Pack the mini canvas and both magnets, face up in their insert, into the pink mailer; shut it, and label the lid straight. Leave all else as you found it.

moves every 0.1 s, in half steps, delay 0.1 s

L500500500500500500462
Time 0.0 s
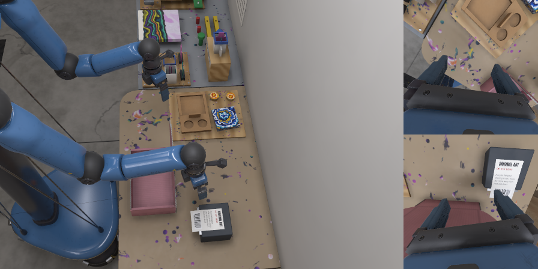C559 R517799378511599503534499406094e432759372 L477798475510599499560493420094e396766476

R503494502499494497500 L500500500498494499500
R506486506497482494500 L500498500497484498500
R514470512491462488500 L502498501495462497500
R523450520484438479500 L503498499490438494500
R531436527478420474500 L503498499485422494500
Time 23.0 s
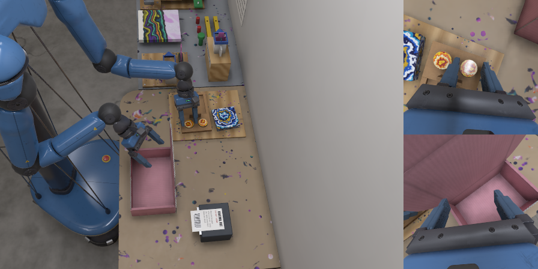C559 R479805413563573474461500408086e379789391 L511828460514587452404500472046e425785502

R510514612503504506460 L563460538498490499460
R512514613505504507460 L581474548498478499460
R516514610504506509460 L591486554500468500460
R527514598504506509464 L595494556500460500500
R544514580506506510500 L596498557499454497500
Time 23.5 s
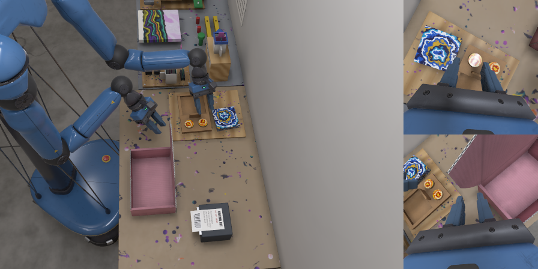C559 R483809443556578473456500410014e399789407 L531820472523586455411500454040e440779504

R571514554506506510500 L596498557499450497468
R592516532507508511500 L595500556501450498500
R606518516507508511500 L590504553501456498500
R611518507505506507500 L577510546498460499500
R610520496504504505500 L553520532498472499500
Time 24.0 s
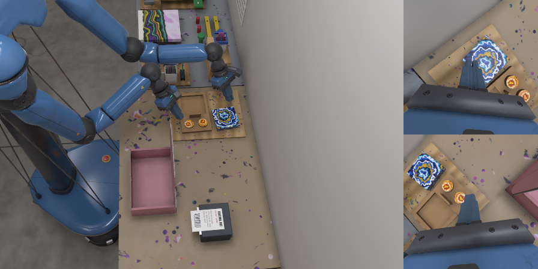C559 R507814455546585473450500414000e421781423 L557821487541586468439499421000e455770506

R609522486 L529528518501484498500
R605522481 L510524506501492498500
R595526478 L501514498
R572534483 L499506497
R544538491
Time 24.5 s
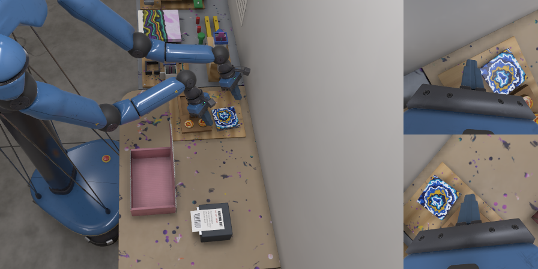C559 R535821451544586473448500414000e441770427 L563827491544585473449499414000e458767506

R521530496
R505520498 L499498502
hold
R500502500500500500500
hold
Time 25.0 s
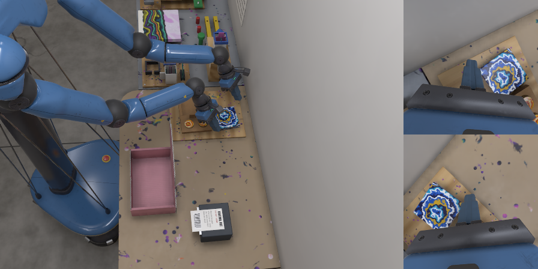C559 R539827450544586473449500414000e443768428 L563827491544585473449500414000e458767507

hold
R498504499 L499504497
R497508501 L498510496
R499518502 L496522495
R502526504 L495530493
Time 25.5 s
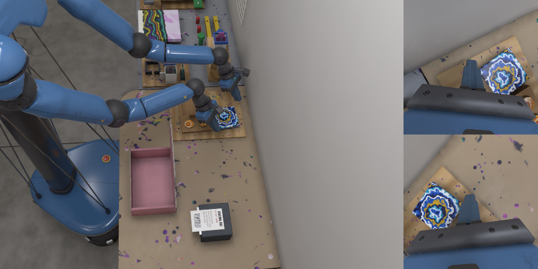C559 R539829450544586473448500414000e444767428 L563828490544585473449500414000e458767506

R502530504 L495530493502500501500
R502528505 L497528494
R502518508 L497518494
R504508509 L493510492
R505504507 L493504492
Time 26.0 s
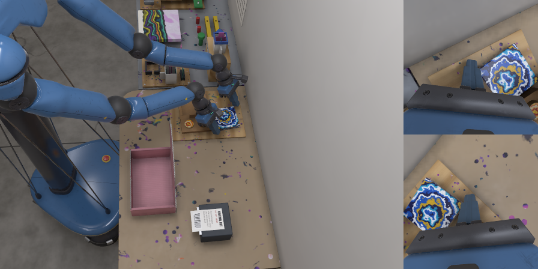C559 R540836452544586473448500414000e447764430 L562836488544586474449500414000e458767505

R503502506 L495500493
R503498506 L497500494
hold
hold
R502492505 L495492493
